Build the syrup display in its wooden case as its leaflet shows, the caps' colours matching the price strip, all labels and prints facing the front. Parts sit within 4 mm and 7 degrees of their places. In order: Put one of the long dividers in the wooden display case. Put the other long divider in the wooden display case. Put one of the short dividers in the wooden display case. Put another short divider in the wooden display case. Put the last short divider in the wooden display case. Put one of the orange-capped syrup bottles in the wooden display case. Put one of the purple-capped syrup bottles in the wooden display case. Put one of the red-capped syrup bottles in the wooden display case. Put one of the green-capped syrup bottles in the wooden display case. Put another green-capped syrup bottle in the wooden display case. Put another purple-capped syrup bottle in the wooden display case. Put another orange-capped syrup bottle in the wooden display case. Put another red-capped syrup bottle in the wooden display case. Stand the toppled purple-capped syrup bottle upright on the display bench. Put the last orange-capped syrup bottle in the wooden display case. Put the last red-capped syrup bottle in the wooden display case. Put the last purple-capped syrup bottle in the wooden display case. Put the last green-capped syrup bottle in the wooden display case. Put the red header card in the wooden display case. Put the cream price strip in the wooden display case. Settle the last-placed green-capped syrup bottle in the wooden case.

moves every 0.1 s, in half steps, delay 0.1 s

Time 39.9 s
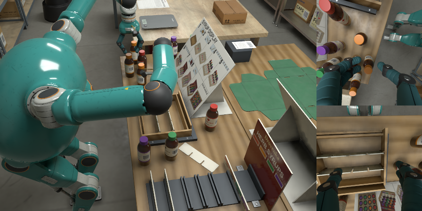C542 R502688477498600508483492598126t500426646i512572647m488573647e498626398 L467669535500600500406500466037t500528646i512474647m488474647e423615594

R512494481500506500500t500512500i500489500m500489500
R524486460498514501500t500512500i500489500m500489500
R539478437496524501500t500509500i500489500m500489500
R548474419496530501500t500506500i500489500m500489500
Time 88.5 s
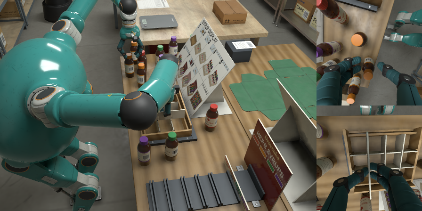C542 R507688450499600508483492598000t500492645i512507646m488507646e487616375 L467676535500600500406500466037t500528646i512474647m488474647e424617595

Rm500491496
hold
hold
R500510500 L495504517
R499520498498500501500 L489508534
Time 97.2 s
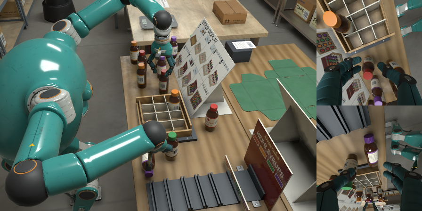C542 R494687400497586551400496502065t500458646i512541647m488541647e434627331 L503676503500600500404500527036t500527645i512474647m488474647e462616565

R493528475511488494500
R496514489505494496500
R499504496
hold
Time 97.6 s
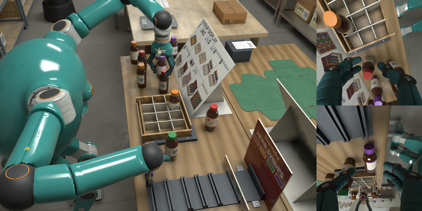C542 R492692395497582558400500494065t500458646i512541647m488541647e428629330 L503676503500600500404500527036t500527645i512474647m488474647e462616565

hold
R497510510
R497522520
R496534529500498500500
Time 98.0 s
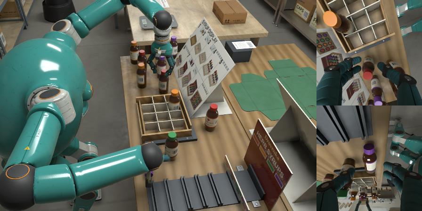C542 R492693397497582557400500494065t500458646i512541647m488541647e428629330 L503676503500600500404500527036t500527645i512474647m488474647e462616565

R497542533
R497544533
R498540530t500504500i500496500m500496500
R496534525t500512500i500488500m500488500
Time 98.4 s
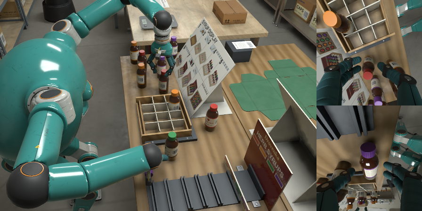C542 R491703404496582557400500493064t500459646i512540647m488540647e436629331 L503676503500600500404500527036t500527645i512474647m488474647e462616565

R498526518t500512500i500488500m500488500
R500516511t500512500i500488500m500488500
Rt500504499i500497499m500497499
Rt500516495i500489497m500489497
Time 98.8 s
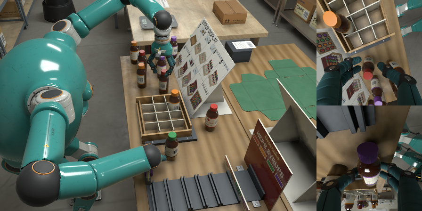C542 R491707407496582557400500493043t500469646i512530647m488530647e439629332 L503676503500600500404500527036t500527645i512474647m488474647e462616565

Rt500528488i500479493m500479493
Rt500534485i500474491m500474491
Rt500532486i500474491
Rt500533486i500472491m500472491
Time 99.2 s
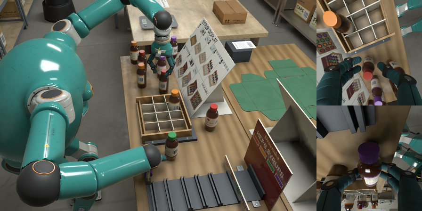C542 R491707407496582557400500493040t500472645i512529646m488529646e439629332 L503676503500600500404500527036t500527645i512474647m488474647e462616565

hold
R500496500
R500480500498500501500
R500464500496500499500
R499456503487500500500
R499456504477500500500
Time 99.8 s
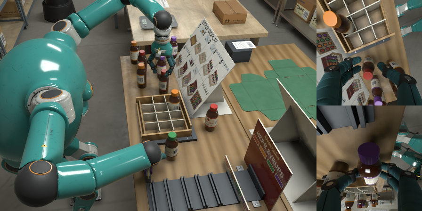C542 R491702407497583555400500493040t500472645i512529646m488529646e437628332 L503676503500600500404500527036t500527645i512474647m488474647e462616565

R500464506468500499500
R498476507465500498500
R501482508463500496500
R501482508461500497500
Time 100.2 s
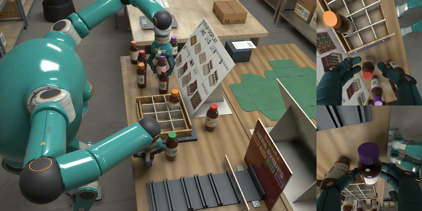C542 R491696407497593537400500493040t500472645i512529646m488529646e441627333 L503676503500600500404500527036t500527645i512474647m488474647e462616565

R499482509461500497500
R499482509463500498500
R499482509461500499500e570478541
R501484508461500499500
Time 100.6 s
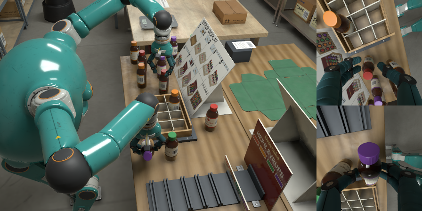C542 R491692408500600509400500493040t500472645i512529646m488529646e454625339 L503676503500600500404500527036t500527645i512474647m488474647e462616565

R501484508461500497500
R499488509461500497500 L500500500
R499490509463500496500
R499492509461500499500
